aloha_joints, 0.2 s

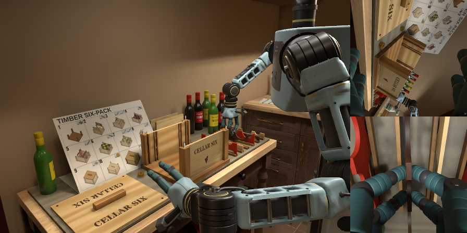R joints 63 98 -104 124 68 -55 -28, 274 -402 85, 0 0 -100, 50 87 0, 0, tips 19 -7 130, 19 8 131, -19 8 131, -19 -7 131. L joints -23 19 35 103 -81 79 -60, 391 331 172, 61 -73 -32, 49 3 87, 112, tips 19 66 131, 19 -66 131, -19 -66 131, -19 66 131. Torso joints 863. Base. Camera 222 889 533, 25 -93 -27, -97 -25 -3
[-0.410, 0.336, 0.615, 1.805, -1.412, 1.375, -1.043, 1.00, 0.019, 0.066, 0.131, 0.019, -0.066, 0.131, -0.019, -0.066, 0.131, -0.019, 0.066, 0.131, 1.106, 1.711, -1.824, 2.166, 1.180, -0.959, -0.481, 0.00, 0.019, -0.007, 0.130, 0.019, 0.008, 0.131, -0.019, 0.008, 0.131, -0.019, -0.007, 0.131, 0.863, 0.000, 0.000, 0.000]

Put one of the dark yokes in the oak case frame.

[-0.410, 0.339, 0.617, 1.812, -1.412, 1.375, -1.035, 1.00, 0.019, 0.066, 0.131, 0.019, -0.066, 0.131, -0.019, -0.066, 0.131, -0.019, 0.066, 0.131, 1.217, 1.661, -1.687, 2.270, 1.321, -1.226, -0.421, 0.00, 0.019, 0.016, 0.115, 0.019, -0.028, 0.103, -0.019, -0.028, 0.103, -0.019, 0.028, 0.103, 0.860, 0.000, 0.000, 0.000]
